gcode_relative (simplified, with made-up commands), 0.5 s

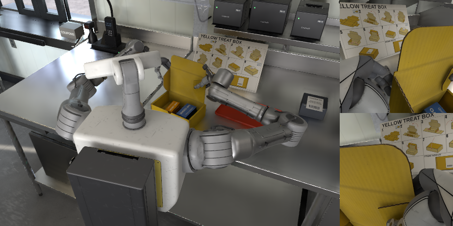R 684 -74 168, 10 72 -69, 97 -23 -10, 5, tips 17 40 132, 25 61 135, 7 61 134, -11 61 130. L 723 90 172, -41 -52 -75, -84 54 8, 58, tips 12 -13 134, 25 -87 135, 6 -87 135, -11 -88 131. Base. Camera -537 -279 973, 75 22 -62, 27 -96 -1

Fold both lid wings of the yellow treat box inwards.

T1 G91 G1 X0.0 Y0.0 Z0.0 A0.0 B0.0 C0.0 S0.0
T1 M100 (ring) 0.0 -0.9 -0.8
T2 G91 G1 X0.1 Y-11.8 Z-1.1 A-0.5 B1.6 C0.5 S39.2
T2 M100 (thumb) 0.8 -8.0 -0.5
T2 M100 (index) 0.0 10.6 0.0
T2 M100 (middle) 0.0 10.8 0.0
T2 M100 (ring) 0.0 10.4 0.1
